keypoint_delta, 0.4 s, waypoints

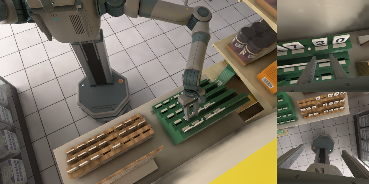R -253 507 477, 0 100 0, -99 0 -14, 128. L 298 910 293, 21 90 -38, -88 0 -48, 43. Base. Camera 1150, 1 90 43, 100 -1 0

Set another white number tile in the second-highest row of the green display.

R500500500500500500500500500 L499514501509500505492500496 B500500500
